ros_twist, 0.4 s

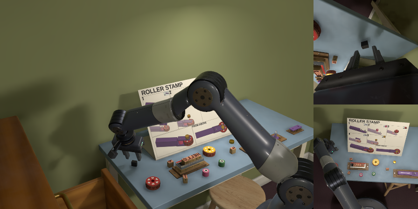R 651 58 49, 14 -39 -91, 92 38 -2, 39. Base. Camera -54 778 743, 57 -70 -42, -78 -63 0

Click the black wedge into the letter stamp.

twist: {linear: {x: 0.003, y: -0.007, z: -0.017}, angular: {x: 0.00, y: 0.00, z: 0.00}}
gripper: {position: 0.039}
cmd_vel: {linear: {x: 0.000, y: 0.000}, angular: {z: 0.000}}
